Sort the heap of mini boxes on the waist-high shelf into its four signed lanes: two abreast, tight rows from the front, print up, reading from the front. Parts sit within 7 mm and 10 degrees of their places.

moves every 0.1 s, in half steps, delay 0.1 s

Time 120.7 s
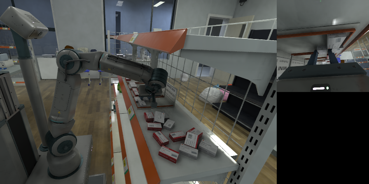C522 R514578419485571569402500479036e435526386

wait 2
R500492500
R500484497
R502472484499502496500
R505466465497504489500
R513468432495508477500
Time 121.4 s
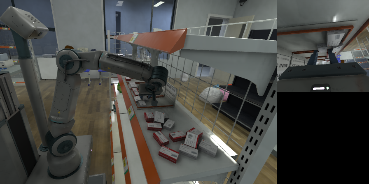C522 R514575417487572569402502480036e433525384

R519476404488510464500
R524482377477510453500
R527482363466510447500
R530482355456512442500
R529484354447512442500
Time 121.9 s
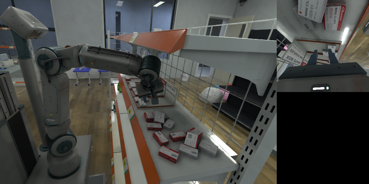C522 R519569393516580557406530485036e422523373

R524496349433508456500
R522510349423504477500
R517520356414502502500
R509520367413504522500
R502518398427504537500
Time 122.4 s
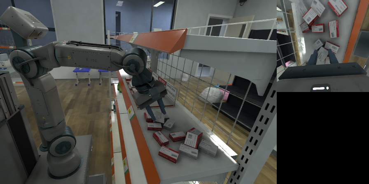C522 R524569355543590505416542465036e412523366

R497514433448504541500
R497508462470504532500
R498504483483504519500
R497502491
hold
